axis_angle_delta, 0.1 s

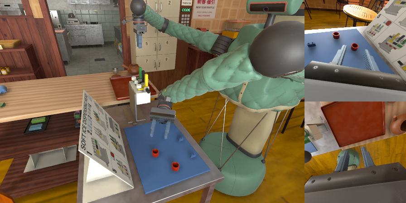R 625 -408 323, 0 0 -100, -15 -99 0, 36. L 747 116 63, 57 73 -37, 79 -62 -1, 49. Base. Camera 993 564 519, -37 -78 -50, -91 42 1

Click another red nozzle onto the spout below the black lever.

right position: 0.0 0.0 0.0
left position: 1.6 1.7 -0.6; rotation: -0.38 0.05 0.93 1.9
base: 0.0 0.0 0.0
